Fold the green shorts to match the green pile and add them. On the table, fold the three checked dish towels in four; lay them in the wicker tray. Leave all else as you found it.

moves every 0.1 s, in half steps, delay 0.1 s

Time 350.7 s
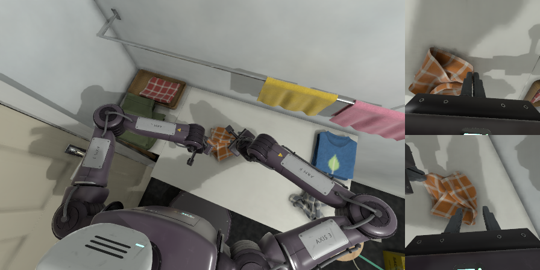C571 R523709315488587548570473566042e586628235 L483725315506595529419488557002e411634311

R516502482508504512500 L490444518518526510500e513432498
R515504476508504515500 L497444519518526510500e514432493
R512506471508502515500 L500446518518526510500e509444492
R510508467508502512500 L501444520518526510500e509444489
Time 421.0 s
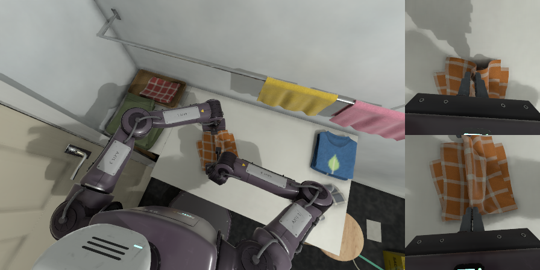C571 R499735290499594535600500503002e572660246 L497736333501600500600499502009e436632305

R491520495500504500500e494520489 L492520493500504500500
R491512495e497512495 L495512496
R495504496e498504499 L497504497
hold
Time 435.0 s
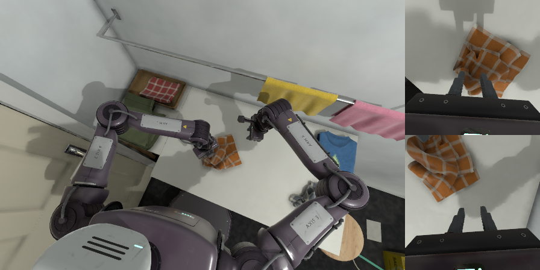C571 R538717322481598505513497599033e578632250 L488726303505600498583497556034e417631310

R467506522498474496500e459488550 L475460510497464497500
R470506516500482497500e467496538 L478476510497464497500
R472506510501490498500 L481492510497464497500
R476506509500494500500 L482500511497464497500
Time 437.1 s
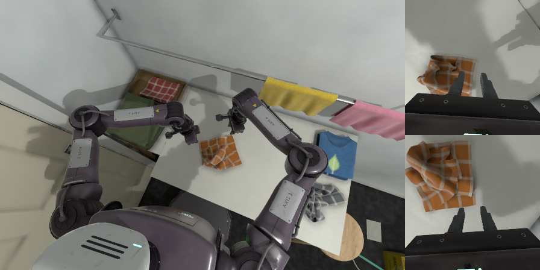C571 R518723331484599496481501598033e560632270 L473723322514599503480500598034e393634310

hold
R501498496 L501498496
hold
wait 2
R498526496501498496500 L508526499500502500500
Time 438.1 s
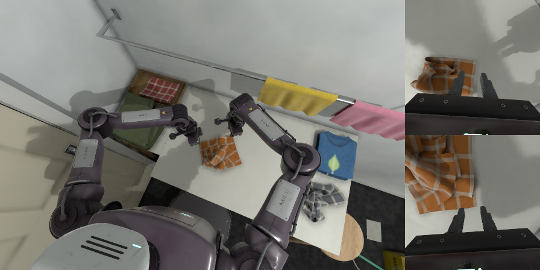C571 R518732331489599498480500598033e557636271 L476732323513599502483500599034e398639310

R500542497502498491500 L504542498502506501500
R500536497502500494500 L501536498
R500532497 L500532500
R500526500501500498500 L500526497500500500500e514508499
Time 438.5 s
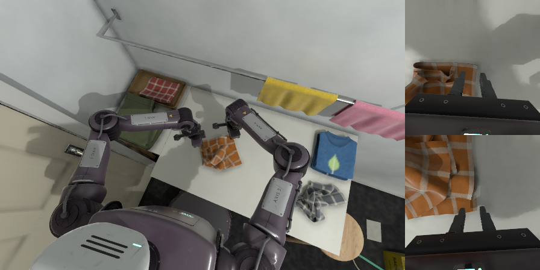C571 R518743331496600499479500598030e553640273 L478742323512599502487500599031e403643309

R500520497 L500520497
R500512497 L498512499
R500506497 L498508499
L498502499
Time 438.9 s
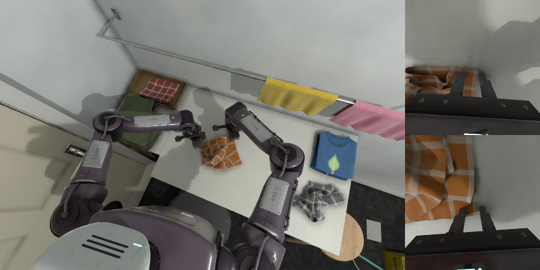C571 R519748331496600499479500598030e552643273 L478747323512599501487500599031e404645309

R498502496
hold
hold
R500504497 L500502497
R500506497500500500496 L500504497500500500495
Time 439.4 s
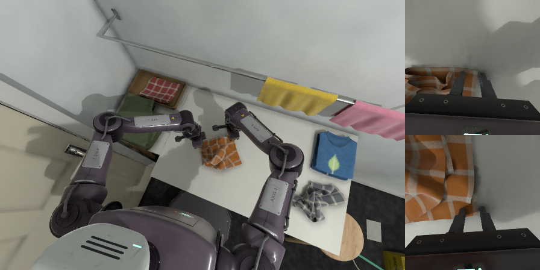C571 R519748331497600499479500598030e551643273 L478747323512599502487500599030e404645309

hold
R500506494500500500490 L500504494500500500490
hold
R501506493500500500486 L500504494500500500486
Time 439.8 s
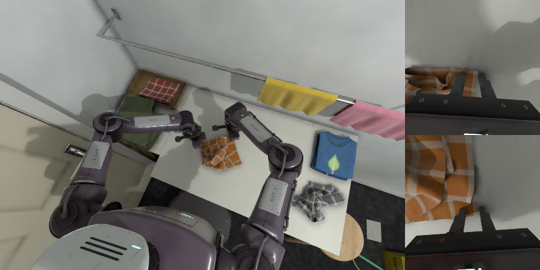C571 R519748330497600499479501598022e551643273 L478748322512599501487500599022e404646309

R500506494 L500504497
R498506496502500501493 L498504496500500500493
R500506494 L500504494
R501506496500500500497 L498504496502500501497
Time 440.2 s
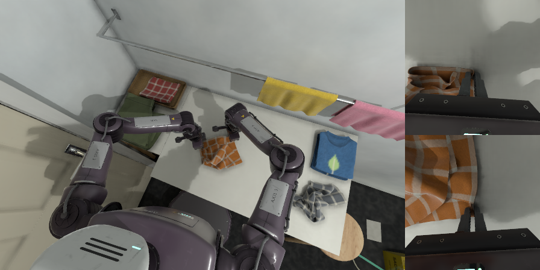C571 R519748330497600499479500598008e552643273 L478747322512599501487500599007e404646309

R501506496
R501506496 L498504496
R501506493 L498504493
hold
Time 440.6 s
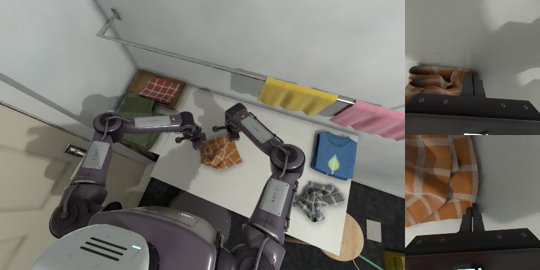C571 R519748329497600499479500598003e552643272 L478747322512599502487500599002e405646309

hold
hold
hold
R504488493502502501500e507490498 L494486495
R506468490503504503500 L488466495503500500500
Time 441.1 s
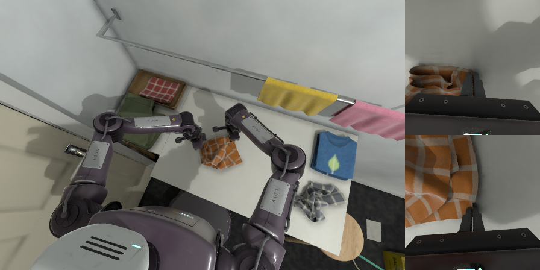C571 R519748329497600499479500598003e553643272 L478747321512599502487500599002e404646309

R508446494505506504500 L484446500507500501500
R507434492506506505500 L479436500507502504500
R505428494509506505500 L475432502507502504500
R504432495507506504500 L476432503509500502500
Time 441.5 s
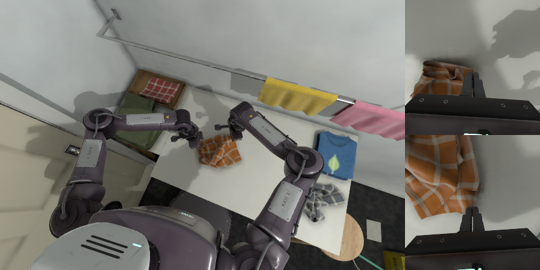C571 R521736328494600504484495599003e560638268 L474735321510599506488495599002e399640310

R503434500507506504500 L475434505509500502500
R499434502510506504500 L472434505510502504500e479462500
R496434502516506506500 L471436506517502504500e480450501
R495434503522504506500 L469436508522504506500
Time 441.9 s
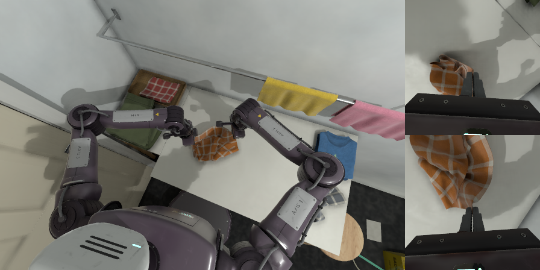C571 R521721328491599512489487598003e568631263 L469721323509599515489486598002e393632310

R496436502523502504500e532478467 L467436508524504505500e486434495
R493434505524504505500 L467434511524504505500e491418492
R490436505524504505500 L463436512523502504500e491418486
R491436508524502505500 L463436512523502504500e486428483
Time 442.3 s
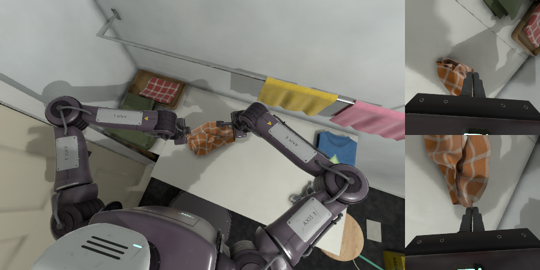C571 R520707329488595530492469595003e575627254 L462706325506594532492468594002e389617308

R491436508524502505500 L466436515524504505500e490434481
R488434508524504505500 L469436518524504505500e492440479
R488434511523504504500 L470434519523502504500e491438474
R488436514523504501500 L473436522521502503500e487446473
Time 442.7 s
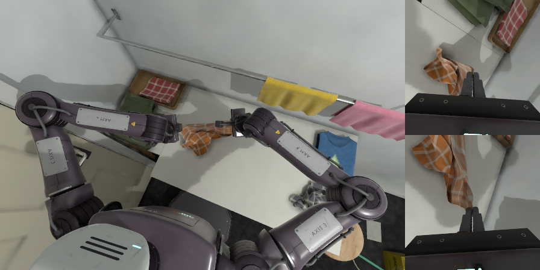C571 R518692332485587548496451587003e580624247 L454692329504587549496451587002e386602304

R489436519521504500500 L476436527521502503500e481462476
R487434524521504500500 L478436531523502501500e479474479
R485434527523504501500 L478434534523502501500
R483436528523502501500 L481436534521504503500
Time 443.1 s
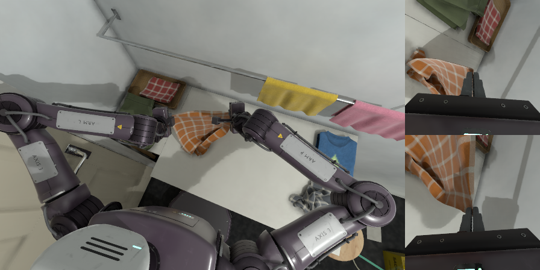C571 R516678336487578562499438578003e581621245 L449678336504578563498437578002e382592298

R487450521518502500500 L488450526519502503500e490476481
R491466513511502499500 L493466518513500501500e503470481
R496480507506502500500 L498482509507500501500e504482490
L499494502e501494498
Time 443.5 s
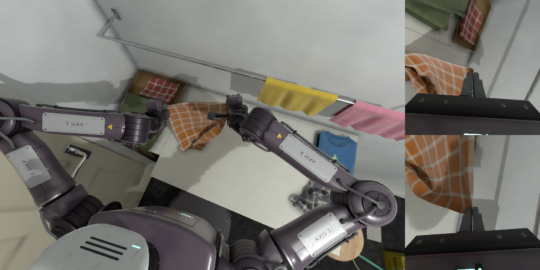C571 R513668341487570570500429570003e581619246 L447668341504570571499428570002e379587293

hold
hold
hold
hold
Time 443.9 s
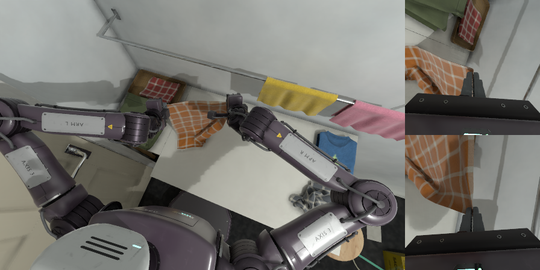C571 R513668341488570571500429570003e580619246 L447668342504570572500428570002e379586293

hold
hold
hold
R500498497 L500496497
R500488497e500490500 L500488497e500492503
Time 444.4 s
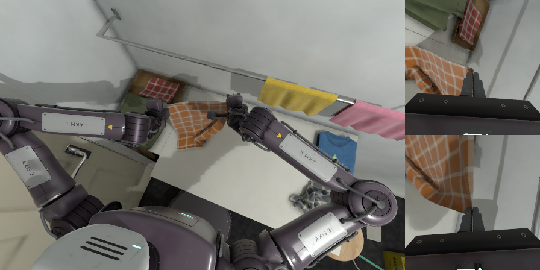C571 R513668341488570571500429570003e581619246 L447668342504570572500428570002e379586293

R498474496e499476502 L498474499e500478503
R498460496e499464502 L497460497e499464502
R497450497e497458503 L498450496e498458499
R498450499e497458503 L500450497e498460499
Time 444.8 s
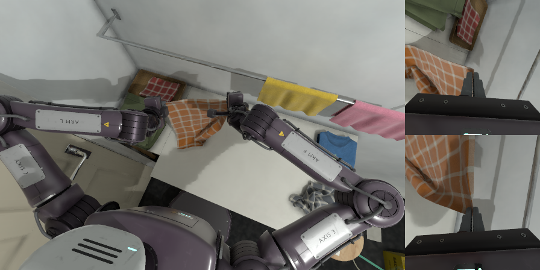C571 R513663341488570571500429570003e581614246 L447663342504570572500428570002e379581292

R500458497e499462502 L500458497e499464502
R500462497e499464502 L498462499e500466503
R498460499e499464502 L498462499e500464503
R498460499e499464502 L500462497e500464503
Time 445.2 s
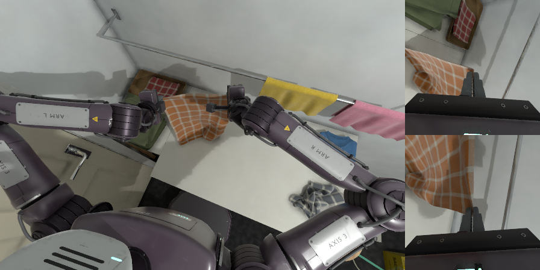C571 R513653341488570571500429570003e580605246 L447653342504570572500428570002e378572292

R500462497e499464502 L498462496e502464501
R500464497e499466502 L498464496e502466504
R498472496e500468503 L500472497e505468507
R500484497e500480503 L500486497e505480507
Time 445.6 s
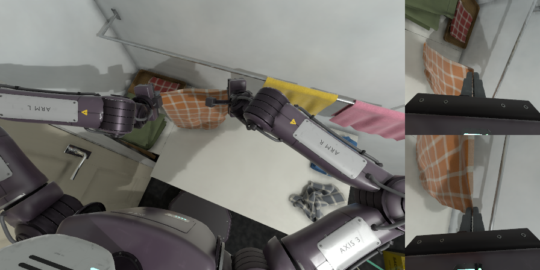C571 R513645341488570571500429570003e580596246 L447645342504570572500428570002e378564292

Re499494502 Le503494505
hold
R498498499
hold
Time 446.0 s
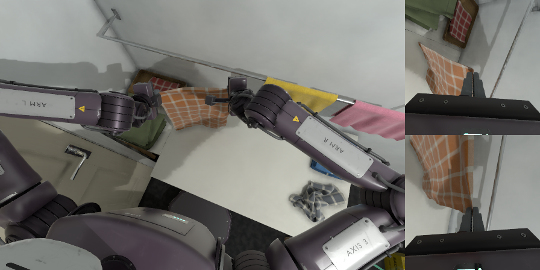C571 R513643341488570571500429570003e581594246 L447643342504570572500428570002e379561293

hold
hold
hold
hold
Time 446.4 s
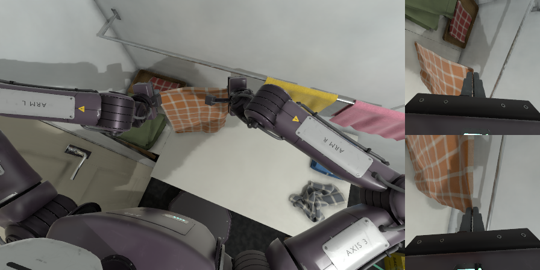C571 R513643341488570571500429570003e581594246 L447643342504570572500428570002e379561293

L498498499
hold
hold
hold
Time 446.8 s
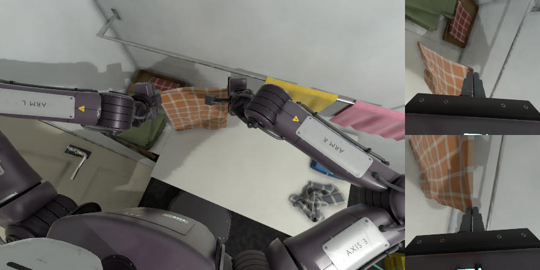C571 R513643341488570571500429570003e581594246 L447643342504570572500428570002e379561293

hold
hold
hold
hold
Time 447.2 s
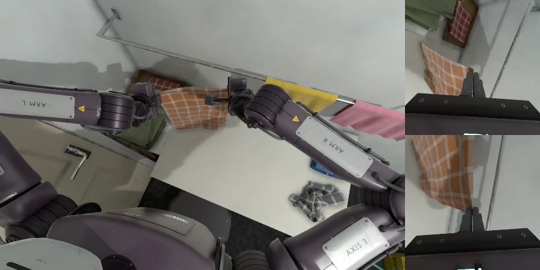C571 R513643341488570571500429570003e581594246 L447643342504570572500428570002e379561293

hold
hold
hold
hold
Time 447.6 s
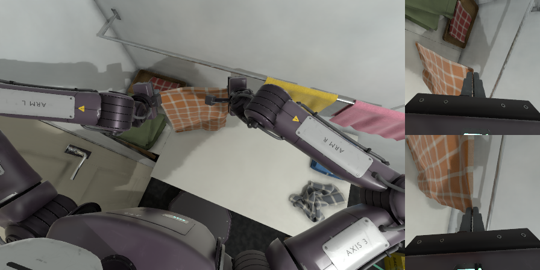C571 R513643341488570571500429570003e581594246 L447643342504570572500428570002e379561293

hold
hold
hold
hold
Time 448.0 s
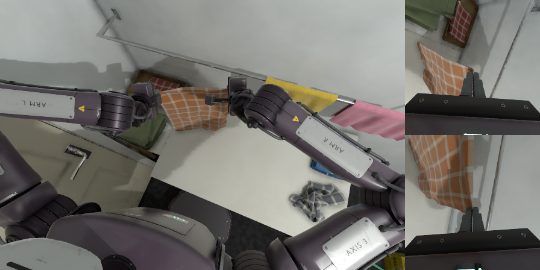C571 R513643341488570571500429570003e581594246 L447643342504570572500428570002e379561293

hold
hold
hold
hold
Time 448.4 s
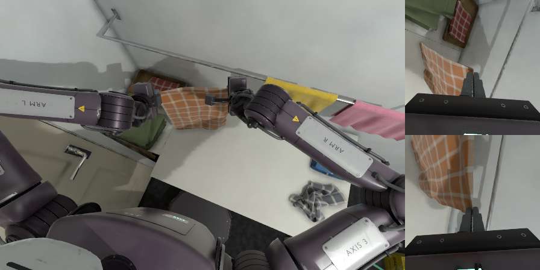C571 R513643341488570571500429570003e581594246 L447643342504570572500428570002e379561293

hold
hold
hold
hold
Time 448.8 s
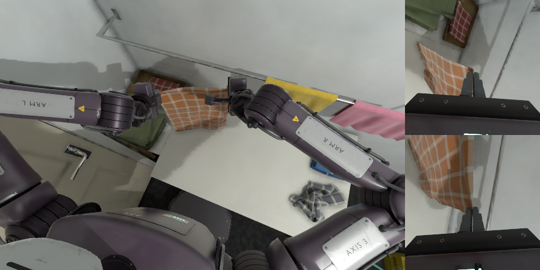C571 R513643341488570571500429570003e581594246 L447643342504570572500428570002e379561293

hold
hold
hold
hold
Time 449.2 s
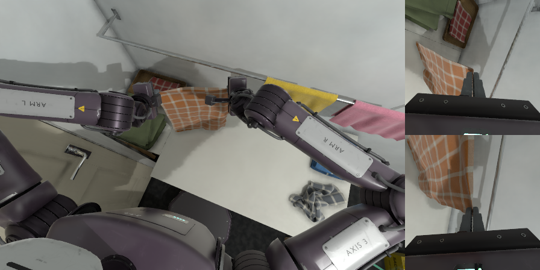C571 R513643341488570571500429570003e581594246 L447643342504570572500428570002e379561293

hold
hold
hold
hold
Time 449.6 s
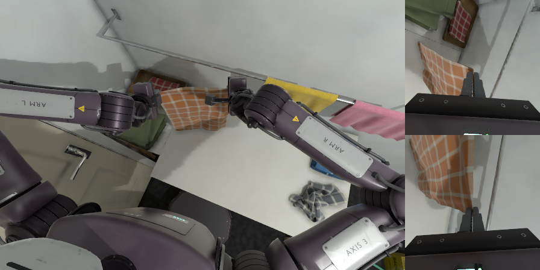C571 R513643341488570571500429570003e581594246 L447643342504570572500428570002e379561293

R498500496 L500500494
R499508483497500500500 L499508483497500500500
R499516467493500499500 L498518469492500501500
R500524455487500499500 L498524453487500499500
R500528445484500500500 L499528443484500500500
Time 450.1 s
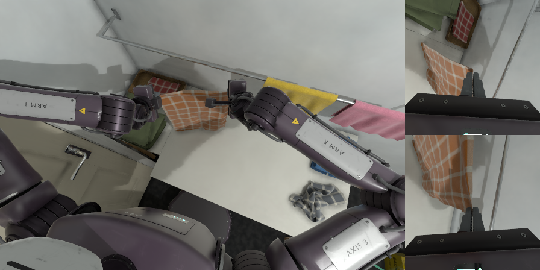C571 R513645338488572569500431572003e581594245 L447645339504572570500430572002e379561293

R499526438484500500500 L497526439483500501500e505500504
R500522436482500500500 L499524438482500500500e504498501
R500520436482500500500 L500520436482500500500e504498501
R500520436482500500500 L498520435482500500500
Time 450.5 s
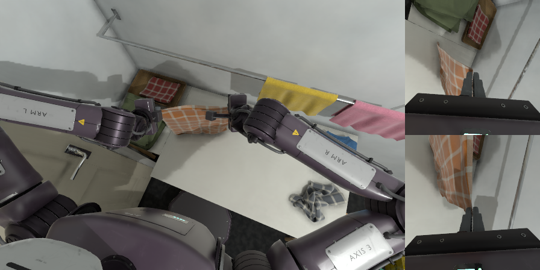C571 R513651325488580559500440580003e583594242 L447651326504580560500440580002e380561294

R499524438482500500500 L499524438482500500500
R499526441482500500500 L499528441482500500500
R499532443482500500500 L499532443483500501500
R498538445483500498500e504502495 L499536443483500501500
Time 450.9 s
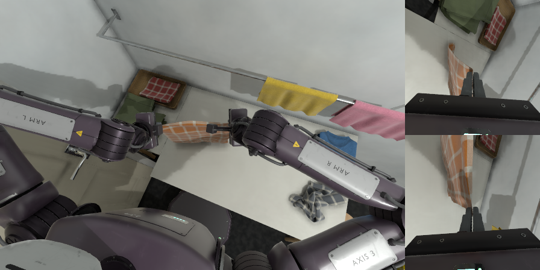C571 R513657312487587548500452588003e584595239 L447657313504587548500452588002e381562295

R498542448484500500500 L499540446484500500500
R498540451484500500500 L499544449484500500500e515514516
R500542452484500500500 L498544453484500500500e511530520
R500546455486500501500 L497544455486500501500e504558532
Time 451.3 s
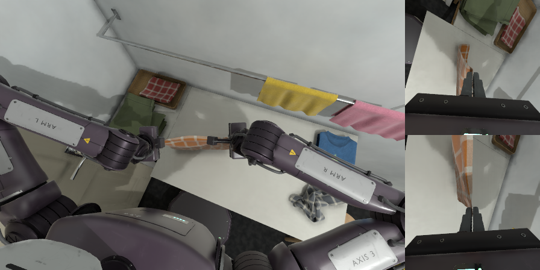C571 R513666301488592537500463593003e585596238 L447666301504593537500463593002e385565298

R498548456487500499500 L498548456487500499500e508562531
R497548458487500499500 L499550459487500499500
R499548459489500501500 L499548459489500501500
R499548459489500501500 L499548459490500499500
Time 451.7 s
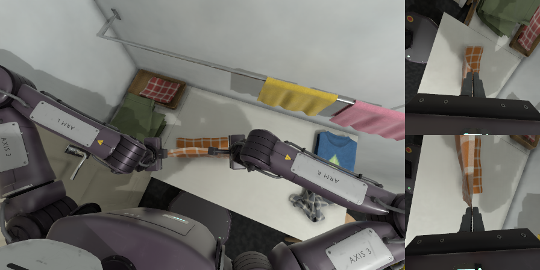C571 R513677291488596527500473596003e585600237 L447677292504596527500473596002e388576304

R499550459490500499500 L500548457490500499500
R497548460490500499500 L499550459489500501500
R499548462490500499500 L497550460489500501500
R500546463490500499500 L498548463490500499500
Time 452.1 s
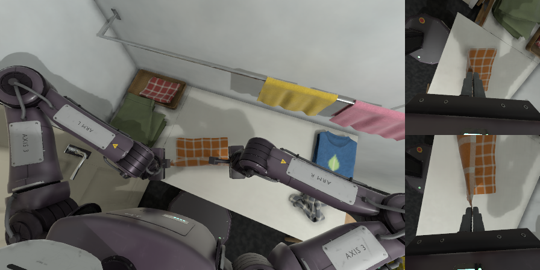C571 R513688283487597519500481598003e585605236 L447688283504598520500480598002e393584308

R499538470492500501500 L498536472493500499500
R497526479494500500500e500504503 L498524477494500498500
R498512487 L498512487
hold
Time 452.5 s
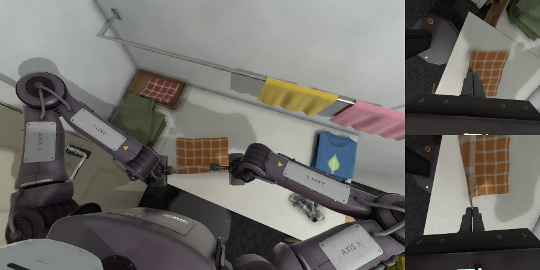C571 R513697276487598513500487599003e585608236 L447696277504599514500486599002e395592310

hold
hold
hold
hold
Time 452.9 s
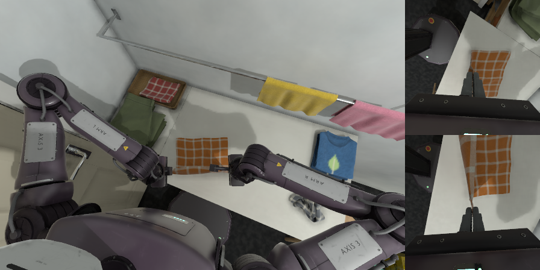C571 R513697276487598513500487599003e585608236 L447697277505599513500487599002e395593310

hold
R498498499
hold
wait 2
R497512482498500499500 L497512482499500502500
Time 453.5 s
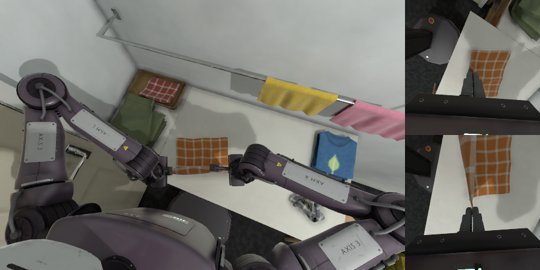C571 R513697276487598513500487599003e585608236 L447697277505599513500487599002e395593310

R498526466497500500500 L496526468e529520507
R496536462497500500500 L496536468497500500500e524528505
R496538468497500500500 L495538475496500499500
R496536486497500500500 L494536489496500499500
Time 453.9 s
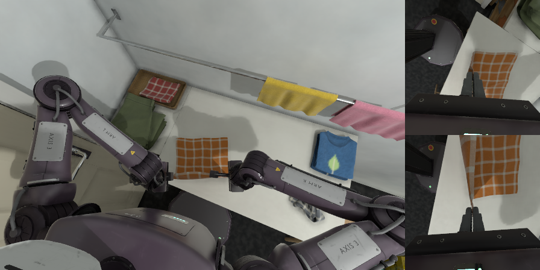C571 R513703270488599511500489599003e586610235 L446703271504599511500489599002e400597311

R496530507496500499500 L493530508497500500500e470534495
R494526532494500500500 L494528532494500500500e443528493
R492524552494500500500 L492524552e440510490
R494522556 L494522556496500499500
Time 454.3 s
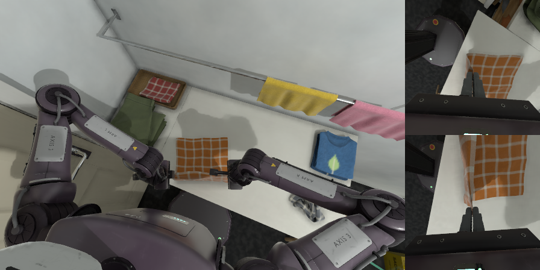C571 R512710274487599507500493600003e584614238 L445710276504600508500492600002e393604310

R496520550497500500500 L496522550
R499520547497500500500 L499520547497500500500e471514491
R500520545497500500500 L499520547497500500500e468520491
R499520547497500500500 L499520547497500500500e480516493
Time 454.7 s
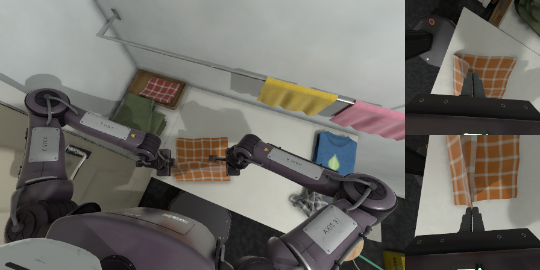C571 R512715286487599505500495600003e579616246 L445715287504600505500495600002e385605308

R499520547497500500500 L499522547497500500500e491508498
R499522547497500500500 L499524547496500499500e497502500
R500524545497500500500 L500524545e504504501
R502526544496500499500 L500526545497500500500e506508502
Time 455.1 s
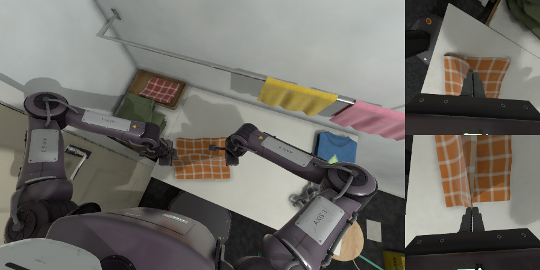C571 R511721297487599502500498600003e574618253 L445721298504600502500498600002e382608307

R500528543 L499528541497500500500
R500530540497500500500 L498530538496500499500
R500532540496500499500 L500532540496500499500e507530498
R500534540496500499500 L500536540497500500500e510536498
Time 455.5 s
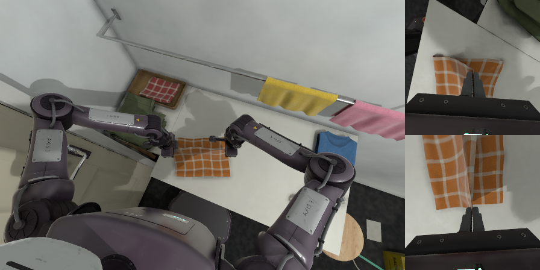C571 R512727306487599498500502600003e567621260 L445727308504600499500501600002e384610307

R500534537 L498536536497500500500e514530499
R500528527498500499500 L500526527497500500500
R500518516 L500518518
R500508506500500500500
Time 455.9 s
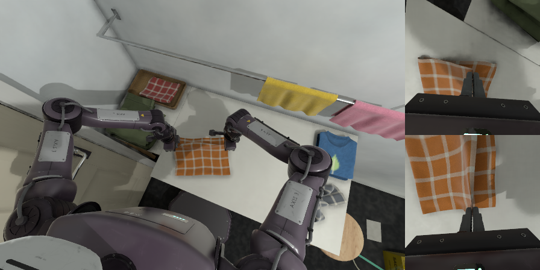C571 R511735314488599496500504600003e559625266 L445734316504600496500504600002e386616307

L500500500500500500500
hold
hold
hold
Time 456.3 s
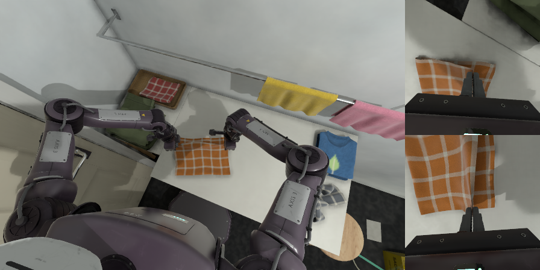C571 R512735314487599496500504600003e557626266 L445735316504600496500504600002e387617307

hold
R501500498
hold
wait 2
R501510511 L498512514
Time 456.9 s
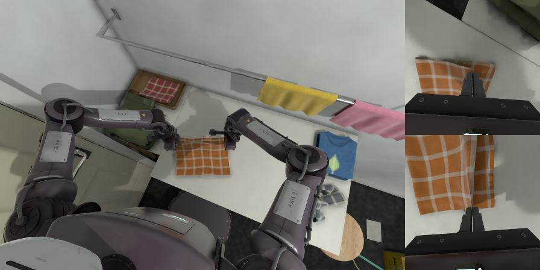C571 R512735315487599496500504600003e557626266 L445735316504600496500504600002e387617307

R500522527497500500500 L498524530
R499528534 L497528534497500500500
R499528534 L497528534
R501528533500500500500 L499528534
